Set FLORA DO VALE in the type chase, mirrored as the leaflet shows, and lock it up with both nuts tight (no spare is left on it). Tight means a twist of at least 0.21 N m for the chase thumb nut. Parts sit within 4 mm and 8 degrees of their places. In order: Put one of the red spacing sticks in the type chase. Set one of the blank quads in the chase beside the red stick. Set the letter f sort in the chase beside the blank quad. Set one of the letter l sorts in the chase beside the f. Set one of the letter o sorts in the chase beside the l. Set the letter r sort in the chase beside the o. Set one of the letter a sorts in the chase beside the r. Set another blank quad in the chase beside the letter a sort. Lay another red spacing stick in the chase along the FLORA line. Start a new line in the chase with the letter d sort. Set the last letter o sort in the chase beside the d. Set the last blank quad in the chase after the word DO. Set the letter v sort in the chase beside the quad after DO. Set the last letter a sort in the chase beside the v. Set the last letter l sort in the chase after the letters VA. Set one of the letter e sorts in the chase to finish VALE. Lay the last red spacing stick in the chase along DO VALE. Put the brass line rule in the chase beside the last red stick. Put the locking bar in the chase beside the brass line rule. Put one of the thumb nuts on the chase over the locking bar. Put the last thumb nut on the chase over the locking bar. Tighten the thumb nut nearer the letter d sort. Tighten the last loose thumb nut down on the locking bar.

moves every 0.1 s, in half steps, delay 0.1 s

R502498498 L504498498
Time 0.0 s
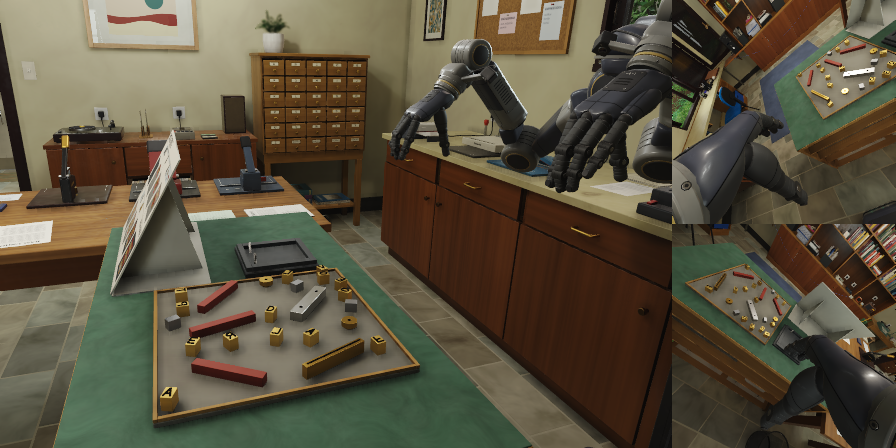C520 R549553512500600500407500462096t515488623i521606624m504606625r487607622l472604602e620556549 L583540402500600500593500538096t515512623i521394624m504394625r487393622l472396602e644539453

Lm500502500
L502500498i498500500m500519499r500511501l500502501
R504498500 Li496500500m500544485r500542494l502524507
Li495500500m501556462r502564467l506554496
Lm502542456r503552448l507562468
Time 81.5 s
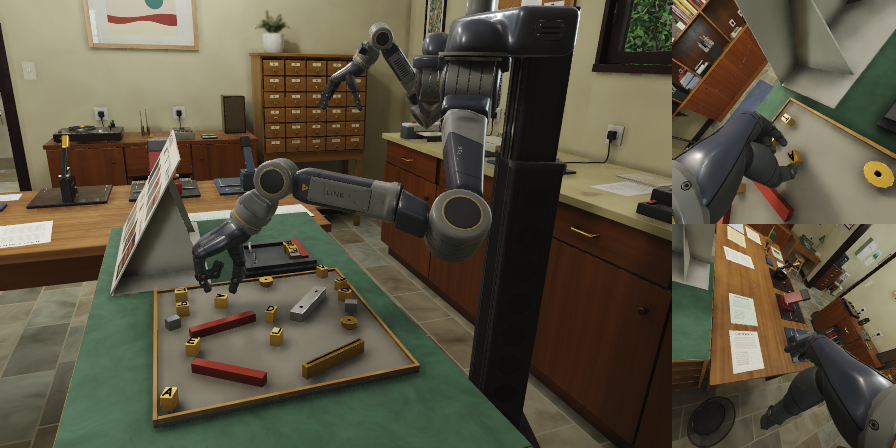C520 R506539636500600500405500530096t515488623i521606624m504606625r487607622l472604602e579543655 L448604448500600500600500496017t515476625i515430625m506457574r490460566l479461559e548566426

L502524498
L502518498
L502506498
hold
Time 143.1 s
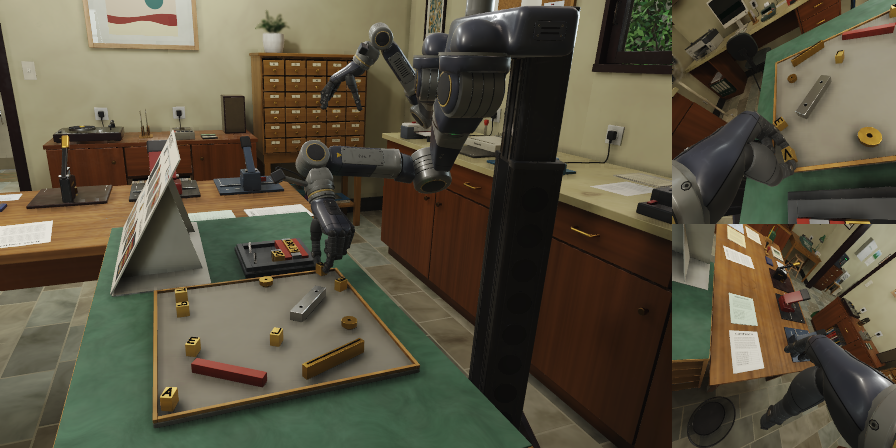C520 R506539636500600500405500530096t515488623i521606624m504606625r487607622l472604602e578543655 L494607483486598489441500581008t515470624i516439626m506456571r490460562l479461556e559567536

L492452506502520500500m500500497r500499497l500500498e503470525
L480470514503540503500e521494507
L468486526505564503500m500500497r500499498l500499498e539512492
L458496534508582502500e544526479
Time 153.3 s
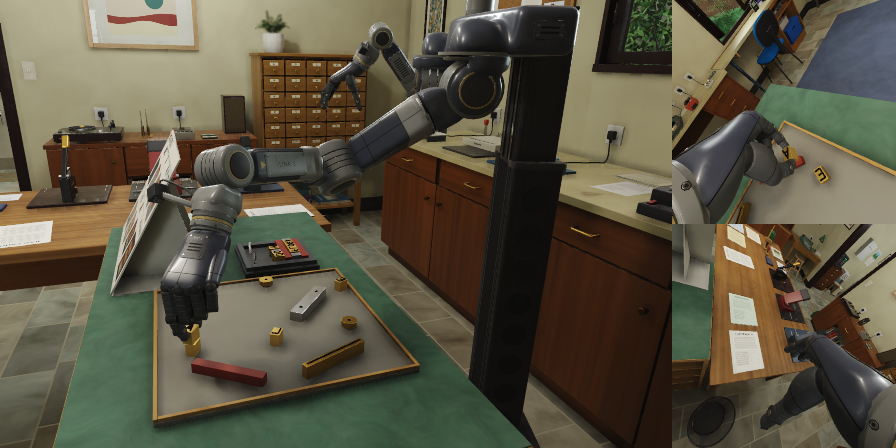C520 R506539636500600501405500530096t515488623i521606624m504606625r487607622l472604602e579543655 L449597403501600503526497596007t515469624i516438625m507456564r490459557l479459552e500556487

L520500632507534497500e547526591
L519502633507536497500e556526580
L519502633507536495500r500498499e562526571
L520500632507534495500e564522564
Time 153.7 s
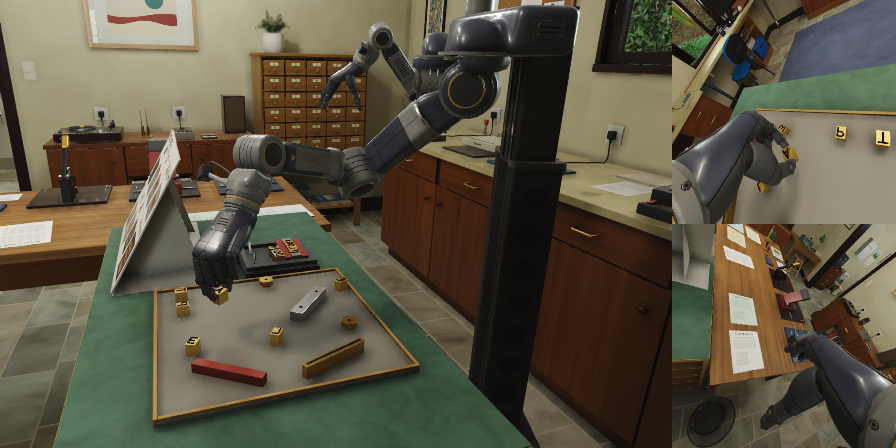C520 R506539636500600500405500530096t515488623i521606624m504606625r487607622l472604602e579543655 L452597429503600505548494587008t515469624i516438625m507455563r490458556l478459551e511564507

L518500631505534495500e565520556
L517500633505534495500e567518550
L517502633506534493500e566514542
L517502633506536493500e563510537
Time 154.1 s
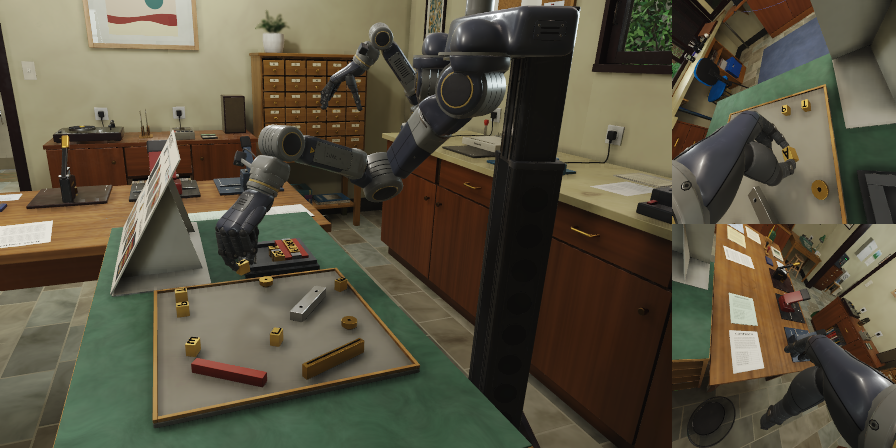C520 R506539636500600500405500530096t515488623i521606624m504606625r487607622l472604602e579543655 L457597463508599507571489569008t515469624i516438625m507455563r490457556l478459551e527569520

L519500633505536495500e560506532
L519502633505534495500e557504527
L517508633506534493500e553502520
L517516627504532493500e546502514
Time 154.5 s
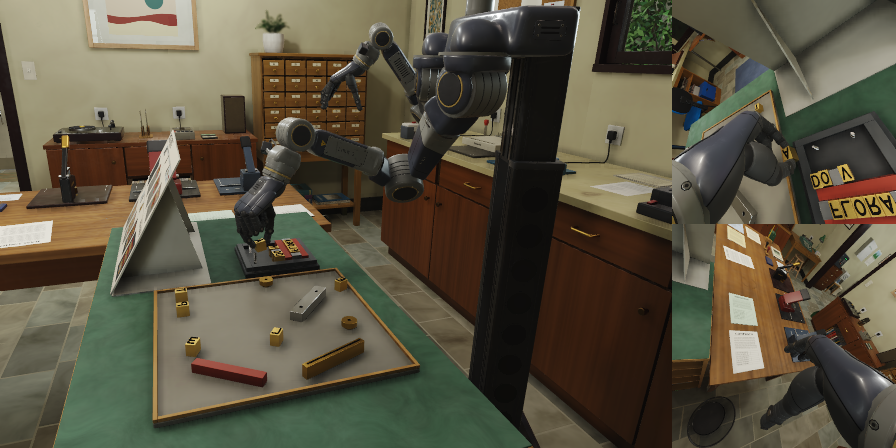C520 R506539636500600500405500530096t515488623i521606624m504606625r487607622l472604602e578543655 L461597492514599507587484548008t515469624i516438625m507455563r490457556l478459551e541571527

L513516599503526495500e535502510
L509512568503518497500e523500507
L507506534502510498500e511500505
L504502511
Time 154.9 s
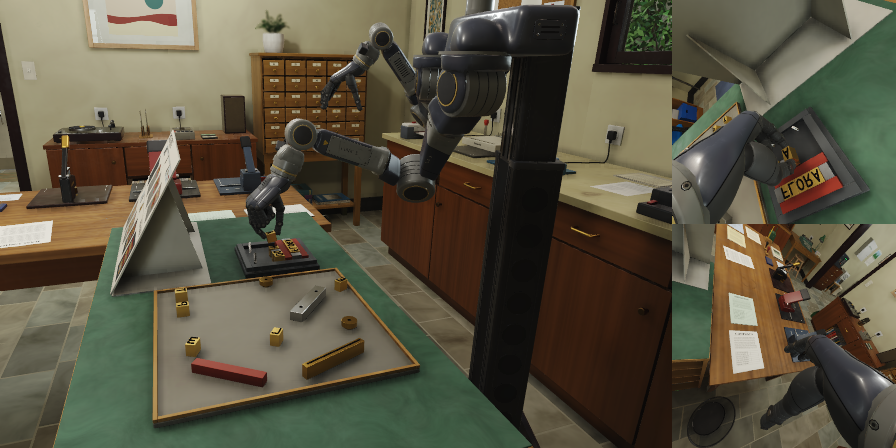C520 R506539636500600500405500530096t515488623i521606624m504606625r487607622l472604602e578543655 L463600512519598505593481532008t515469624i516438625m507455563r490457556l478459551e550572529

Lt502487496i501513496
hold
hold
hold
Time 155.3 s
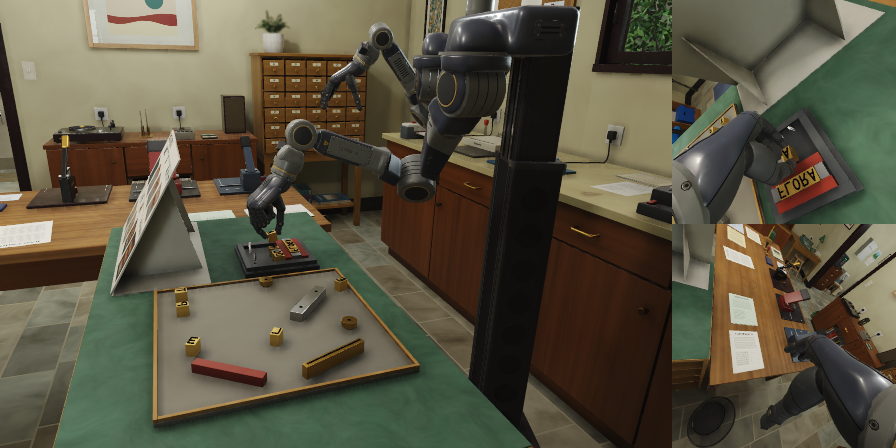C520 R506539636500600500405500530096t515488623i521606624m504606625r487607622l472604602e578543655 L463601513519598505593480531008t516469624i515437625m507455563r490457556l478459551e550572530

hold
L501498496
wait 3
L503508497
L501518496502500498500
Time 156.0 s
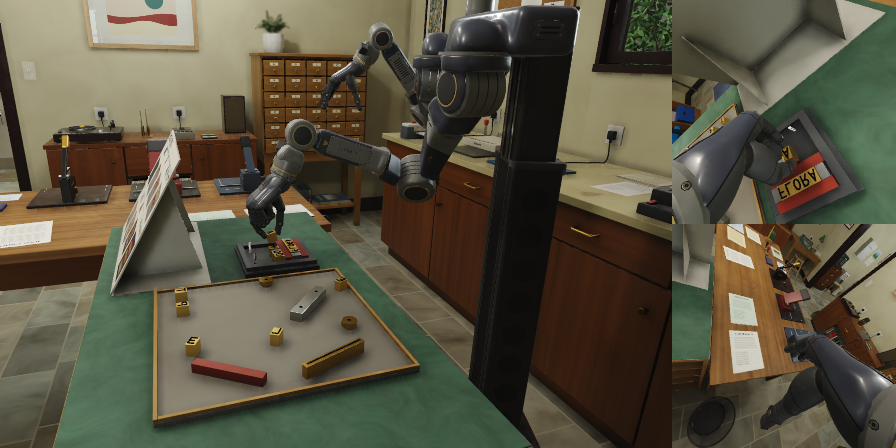C520 R506539636500600500405500530096t515488623i521606624m504606625r487607622l472604602e578543655 L463600512519598505593480531008t516469624i515437625m507455563r490457556l478459551e550572530

L501520496505500497500
L501516496
L503508495
L506504493
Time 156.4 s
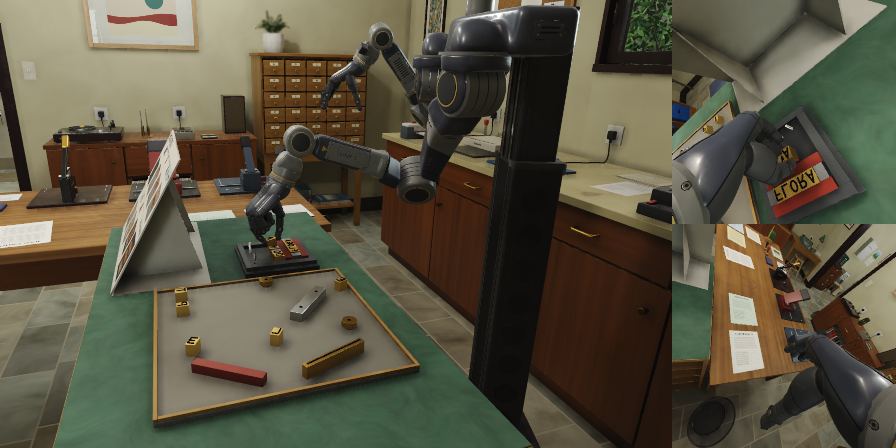C520 R506539636500600500405500530096t515488623i521606624m504606625r487607622l472604602e578543655 L463604512520598507593478531008t516469624i515437625m507455563r490457556l478459551e550573529

L505508495
L503516497
L503514497
hold
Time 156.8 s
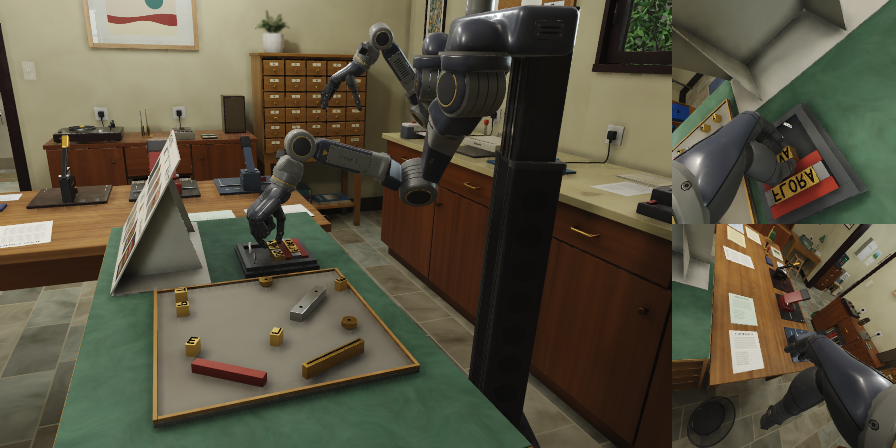C520 R506539636500600500405500530096t515488623i521606624m504606625r487607622l472604602e579543655 L464607512520598507593478530008t516469624i515437625m507455563r490457556l478459551e551574527

hold
Lt500488497
hold
hold
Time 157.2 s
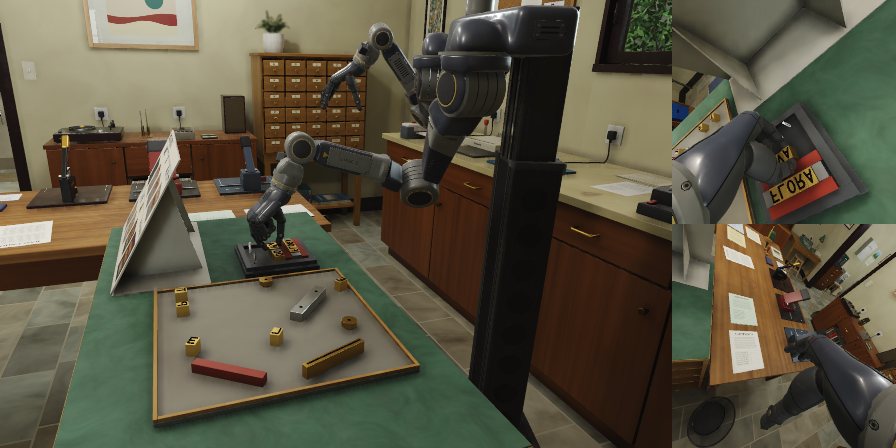C520 R506539636500600500405500530096t515488623i521606624m504606625r487607622l472604602e578543655 L464608512520598507593478530008t516469624i515437625m507455563r490457556l478459551e551574527

L503500497t500494498i501507498
L503500495t500499500i500499500
L503500495500500498500t500501500i500498500
Lt500502500i500497500
L500498500t500504500i500497500
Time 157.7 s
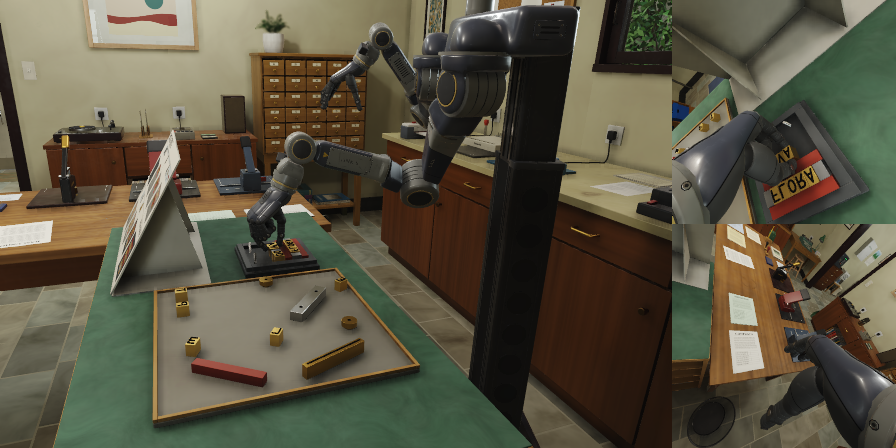C520 R506539636500600500405500530096t515488623i521606624m504606625r487607622l472604602e578543655 L464608511521598507593478530010t517471624i515436625m507455563r490457556l478459551e551574527

L500496500
L500488500i500498500
L502478498
L504460493i500499500m500501502r500501502l500501501
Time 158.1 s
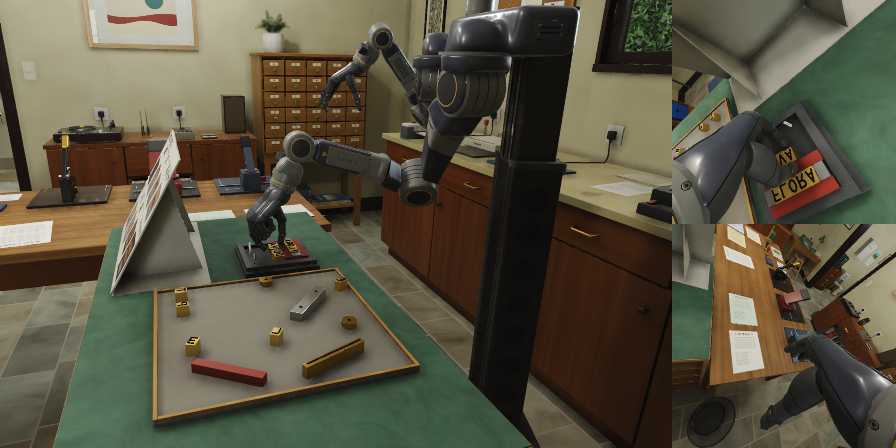C520 R506539636500600500405500530096t515488623i521606624m504606625r487607622l472604602e578543655 L464607511521597508593478530015t517474624i515433625m507455563r490457556l478459551e550574528

L504446482500496502500t499501500i500499500m500501506r500502504l500501503e484480517
L509458451499484504500m500500507r500503505e488488510
L513480415499474506500i500499500m500500506r500501506l501501505e491504494
L518494385497466505500t499501500m500500502e489514483
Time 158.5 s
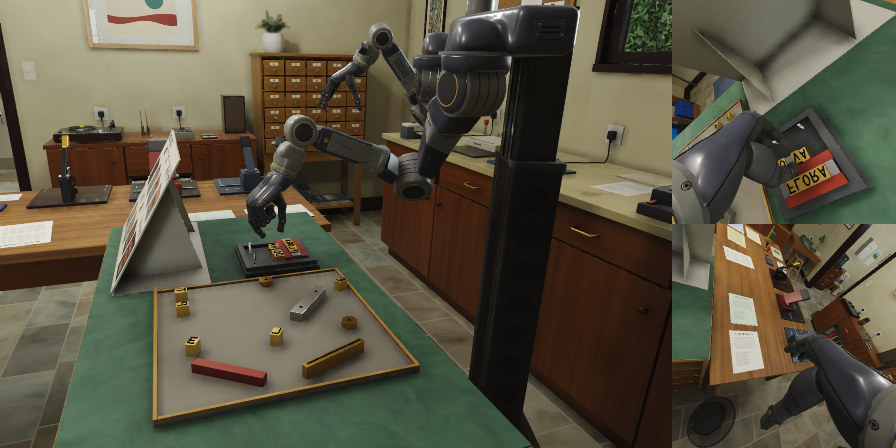C520 R506539636500600500405500530096t515488623i521606624m504606625r487607622l472604602e578543655 L465597506519598508591479536016t516475624i515432625m507456568r490459559l478460553e548571530

L521498371494460507500m500500502r500500502l500500503e484514478
L522500366494458507500m500500502r500500502l500500502e479512477
L522500366494458507500r500500502e470508477
L522500366492458506500m499500502r500500502e463504475
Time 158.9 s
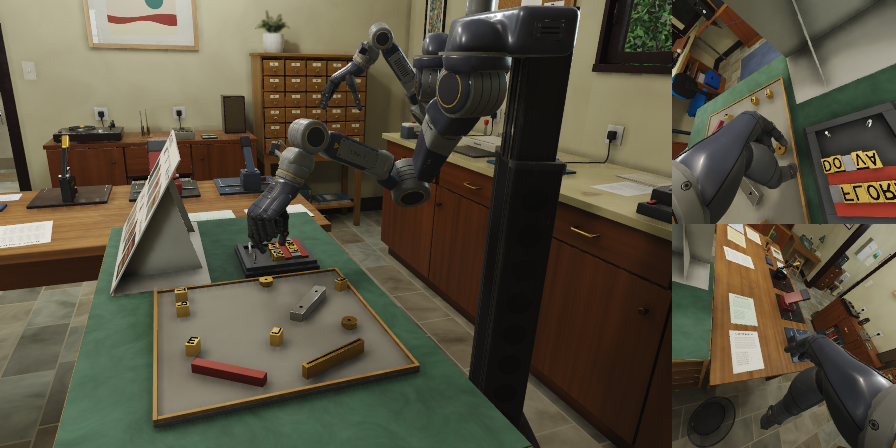C520 R506539636500600500405500530096t515488623i521606624m504606625r487607622l472604602e578543655 L468597479511599510578485561017t515476624i515431625m507456571r490459563l478460557e544574525

L522500366492458506500m499500502r500500502l500500501e455502471
L520500365490458506500e450498468
L520500365491456504500m500500502
L521502369491458504500
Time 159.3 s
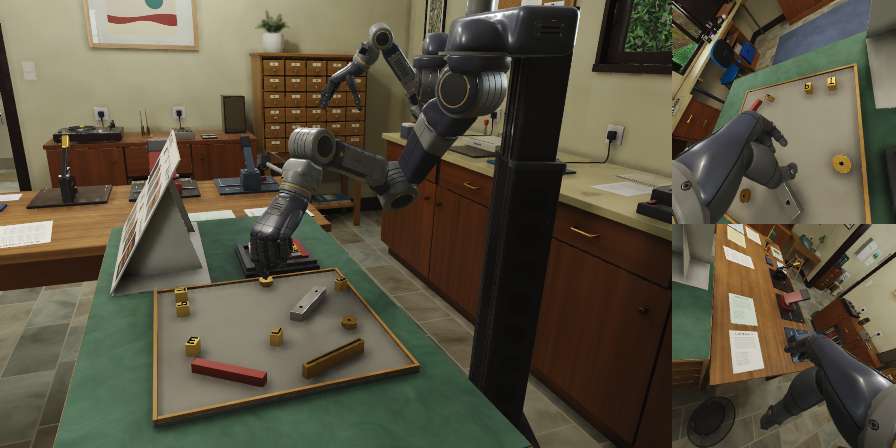C520 R506539636500600500405500530096t515488623i521606624m504606625r487607622l472604602e579543655 L472597450504600507555492583017t515476624i515431625m506456573r490459566l478460559e534574519

L520508375491460504500l501501501
L515524399491468502500
L510536428493478503500
L507530461496488501500
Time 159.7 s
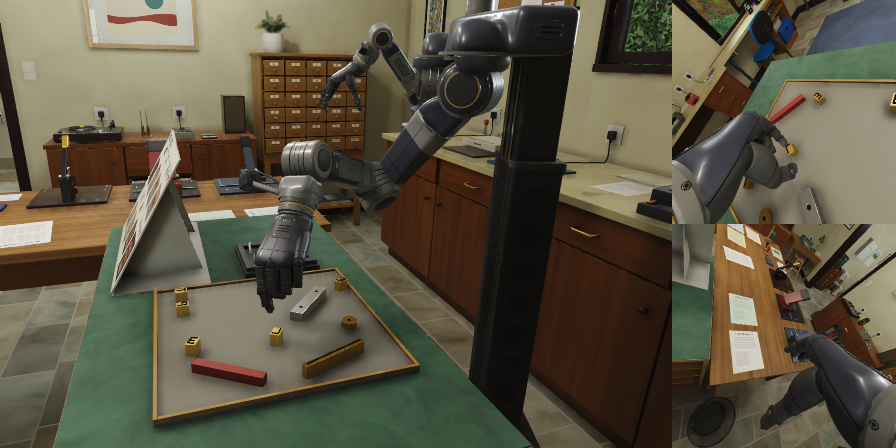C520 R506539636500600500405500530096t515488623i521606624m504606625r487607622l472604602e579543655 L476598425501600502530497595017t515476624i515431625m506456574r490459566l479461560e523573509

L503516486
L500506498
L500502502
hold
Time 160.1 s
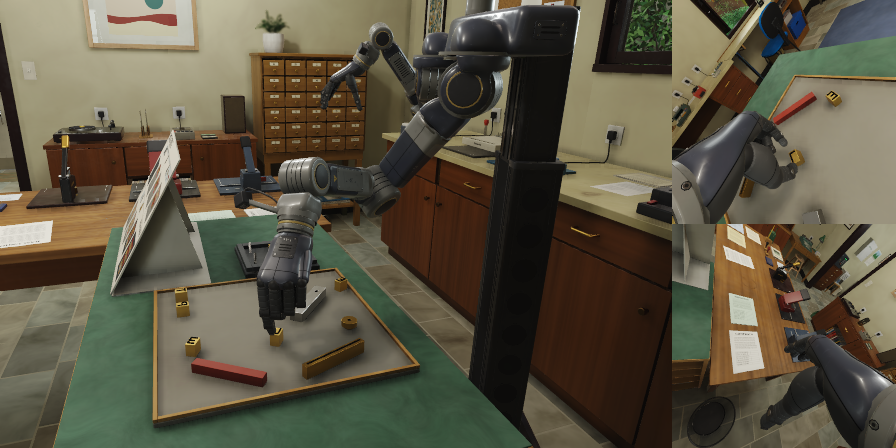C520 R506539636500600500405500530096t515488623i521606624m504606625r487607622l472604602e579543655 L477604418501600500523500597017t515476624i515431625m506456574r490459566l479461560e523574507

hold
hold
hold
L502506498e497496503
L502512498
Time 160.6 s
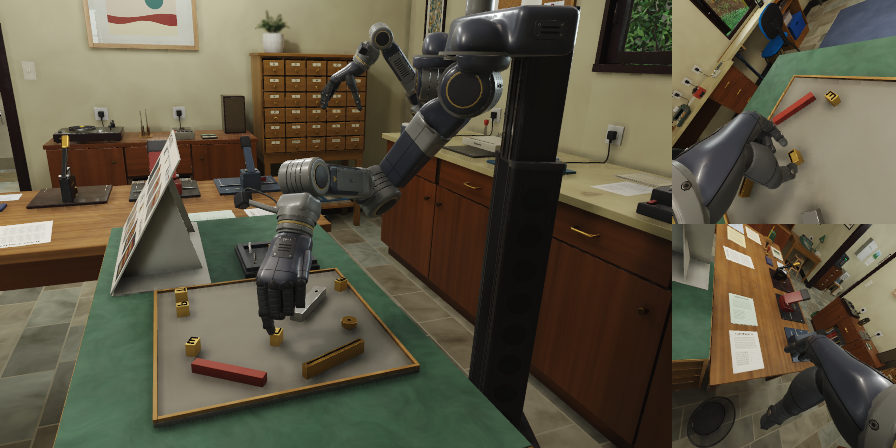C520 R506539636500600500405500530096t515488623i521606624m504606625r487607622l472604602e579543655 L477604418501600500523500597017t515476624i515431625m506456574r490459566l479461560e523574507

L500520500
L502524500500500502500
L502518500
hold
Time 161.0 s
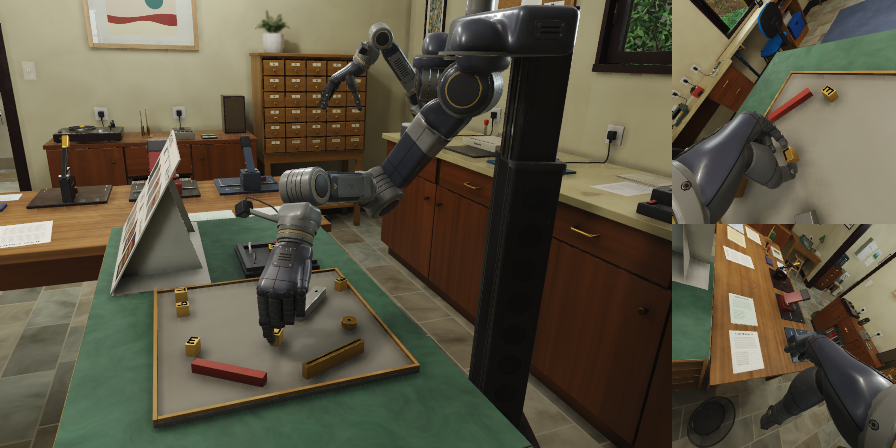C520 R506539636500600500405500530096t515488623i521606624m504606625r487607622l472604602e579543655 L477608418500600500523500597017t515476624i515431625m506456574r490459566l479461560e525575508

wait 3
Lt500496500i500503500
Li500504500
Lt500496500i500504500
Lt500496500i500504500
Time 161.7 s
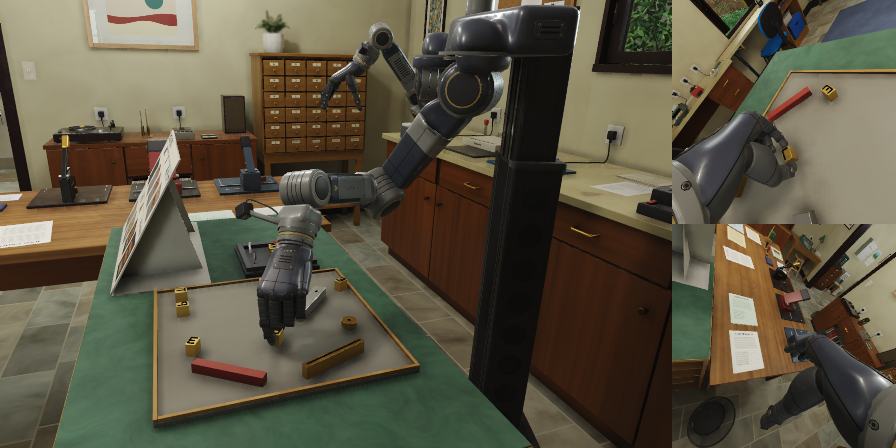C520 R506539636500600500405500530096t515488623i521606624m504606625r487607622l472604602e579543655 L477609418500600500523501597012t515472624i516433625m506456574r490459566l479461560e525575508

Li500504500
Lt500497500i500505500
Lt500499500i500502500
Lt500494498i501507498m500500498r500500498l500500499
Lt501488497i502512496m500500497r500500497l501500497
Lt501487496i502514495m500500497
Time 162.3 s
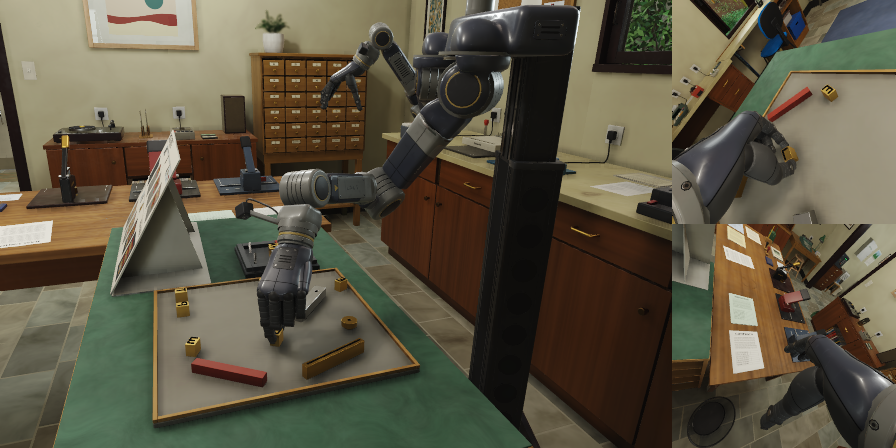C520 R506539636500600500405500530096t515488623i521606624m504606625r487607622l472604602e579543655 L477609418500600499523501597008t515470624i516436626m506456574r490460566l479461560e525575508

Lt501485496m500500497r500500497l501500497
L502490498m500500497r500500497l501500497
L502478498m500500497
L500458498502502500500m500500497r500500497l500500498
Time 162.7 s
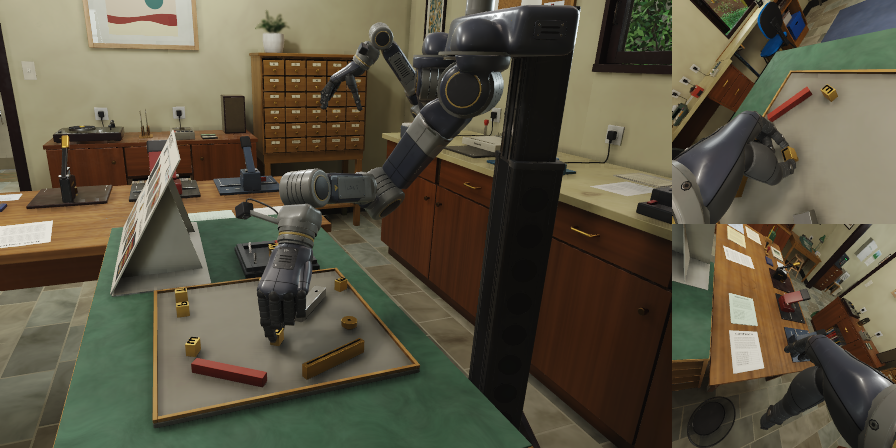C520 R506539636500600500405500530096t515488623i521606624m504606625r487607622l472604602e579543655 L477608418500600500523500597007t515469624i516437625m506456570r490460562l479461556e525575508

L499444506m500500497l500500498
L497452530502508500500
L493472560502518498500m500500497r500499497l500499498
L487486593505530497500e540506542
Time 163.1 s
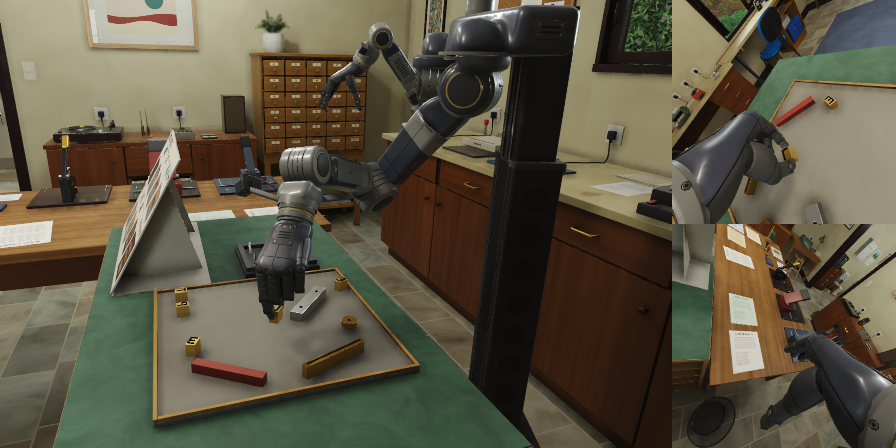C520 R506539636500600500405500530096t515488623i521606624m504606625r487607622l472604602e579543655 L476598421500600501526499596007t515469624i516437625m506456567r490460559l479461553e522572509

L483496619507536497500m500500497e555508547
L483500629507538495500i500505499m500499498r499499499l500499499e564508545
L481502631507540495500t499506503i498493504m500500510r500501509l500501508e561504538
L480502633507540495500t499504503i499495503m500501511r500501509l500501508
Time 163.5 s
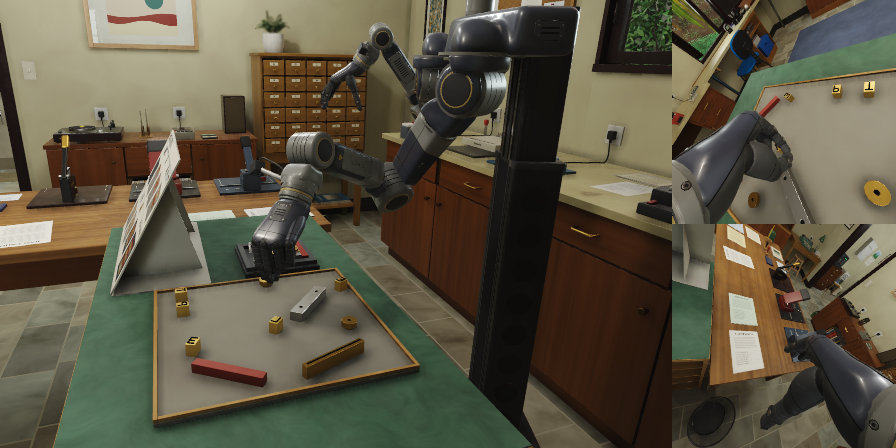C520 R506539636500600500405500530096t515488623i521606624m504606625r487607622l472604602e579543655 L473597446502600504550495587000t516459622i517447622m506456563r490459557l479460552e534574518

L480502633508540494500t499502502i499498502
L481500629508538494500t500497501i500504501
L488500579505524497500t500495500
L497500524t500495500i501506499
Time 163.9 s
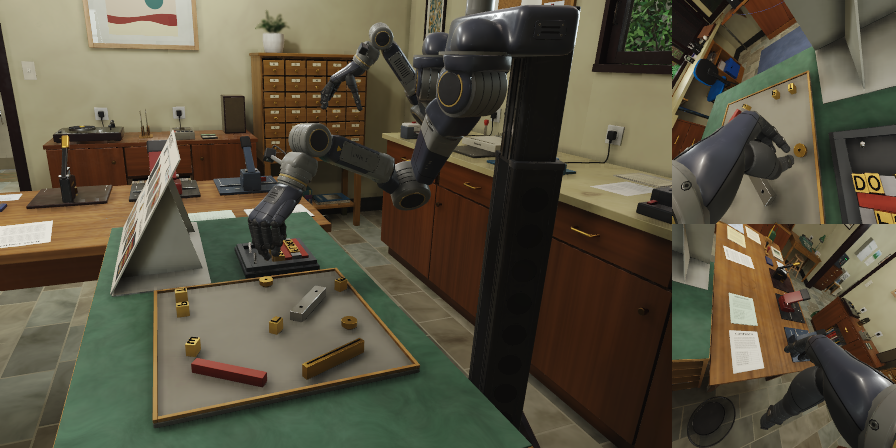C520 R506539636500600500405500530096t515488623i521606624m504606625r487607622l472604602e579543655 L468597476508599507573489568000t515462624i516443626m506457574r490460566l479461560e545575524

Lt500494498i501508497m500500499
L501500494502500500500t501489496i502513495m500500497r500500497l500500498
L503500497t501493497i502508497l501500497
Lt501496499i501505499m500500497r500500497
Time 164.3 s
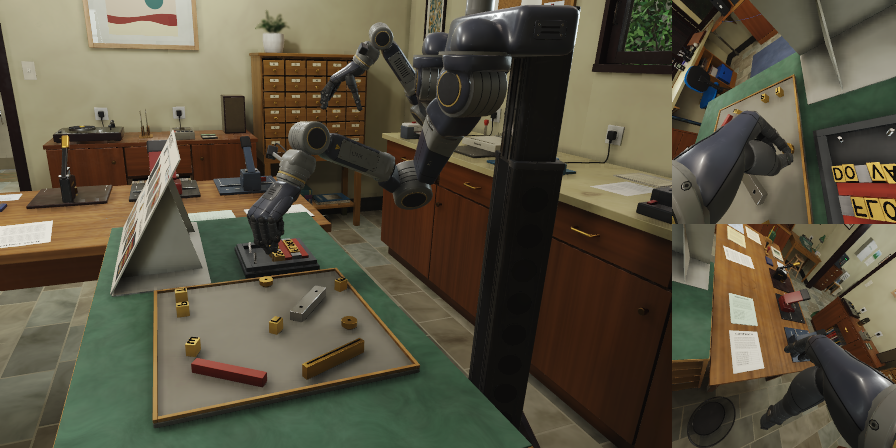C520 R506539636500600500405500530096t515488623i521606624m504606625r487607622l472604602e578543655 L468597479509599507575489565000t515458624i516448625m506457573r490460565l479461559e546574525

Lm500500497r500500498
L502500490500498500500t500500499i500502499m500500498
L505500479500496502500t500508500i499493500m500500502r500500501l500500501
L509500449497488503500t500515500i498484500m500500504r500500502l500500502
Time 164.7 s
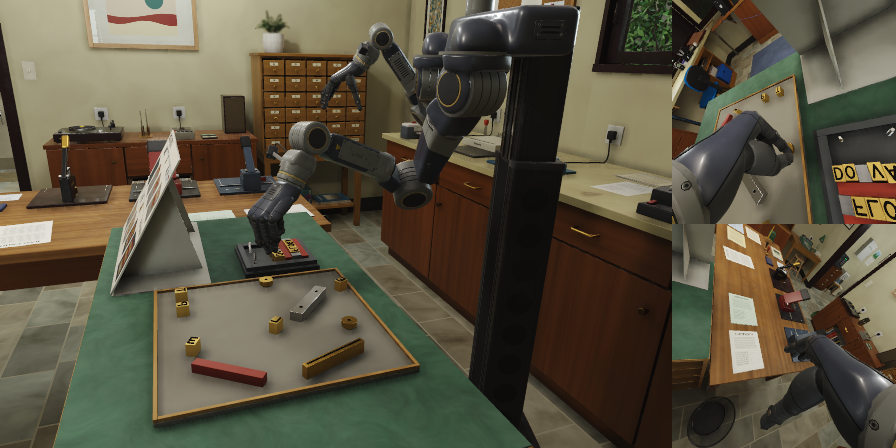C520 R506539636500600500405500530096t515488623i521606624m504606625r487607622l472604602e579543655 L468597479509599507575488565000t515459624i517448626m506457570r490460562l479461557e546574525

L516498411497480503500t500516500i498482500m500500504r500499503
L520498386495474505500i499488500r500500502l500500502
L523500372494470507500t500505500m500500501r500500502e457502474
L524502368493470505500e451498471
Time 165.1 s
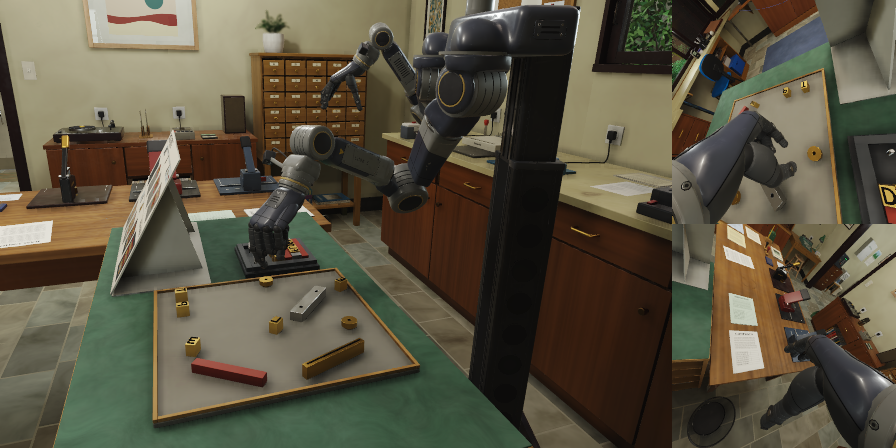C520 R506539636500600500405500530096t515488623i521606624m504606625r487607622l472604602e579543655 L470597461505600506565492575015t515475624i515431626m506457574r490459565l479461559e541576520

L523504370493470505500e449498464
L521518390493474505500
L516534420495480503500
L509534453495488503500
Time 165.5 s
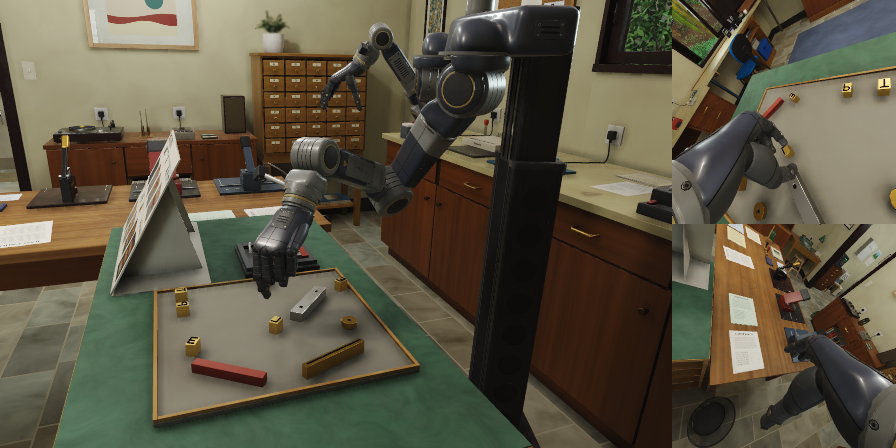C520 R506539636500600500405500530096t515488623i521606624m504606625r487607622l472604602e579543655 L475599434501600502548498588018t515476624i515430626m506457574r490460566l479461560e531576513

L504520480498496502500
L501508496
hold
hold
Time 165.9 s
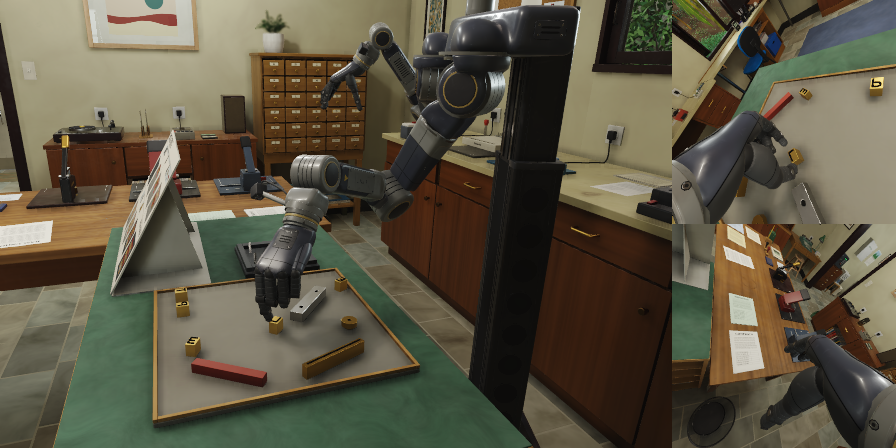C520 R506539636500600500405500530096t515488623i521606624m504606625r487607622l472604602e579543655 L476604428500600501543500590018t515476624i515430626m506457574r490460566l479461560e531577510

L502504498500498500500
L502512498500496500500
L500520498498496500500
L500524498498494502500
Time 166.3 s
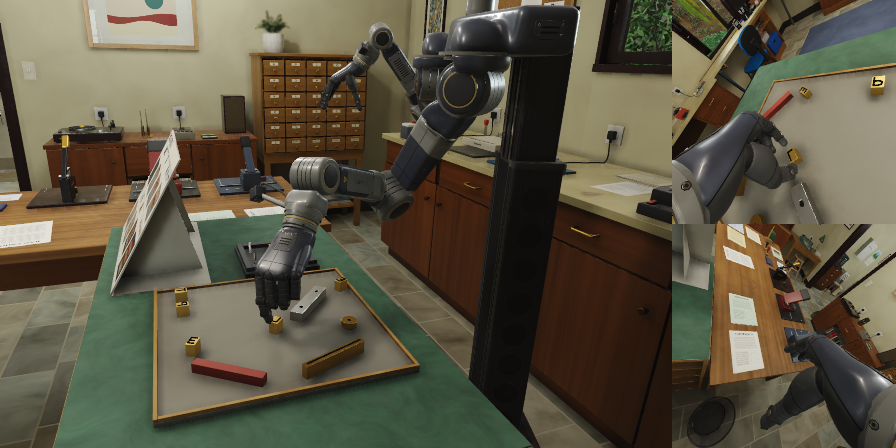C520 R506539636500600500405500530096t515488623i521606624m504606625r487607622l472604602e579543655 L476605428500600500542500591018t515476624i515430626m506457574r490460566l479461560e531578510

L502518498
L502506498500498500500
hold
L500500498
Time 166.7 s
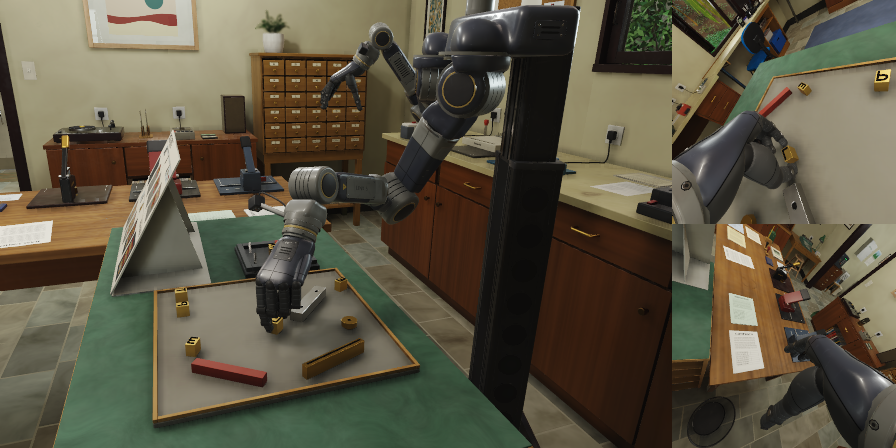C520 R506539636500600500405500530096t515488623i521606624m504606625r487607622l472604602e579543655 L476609428500600499539501592018t515476624i515430626m506457574r490460566l479461560e534579510

hold
hold
Lt500495500i500504500
Li500505500
Lt500495500i500506500
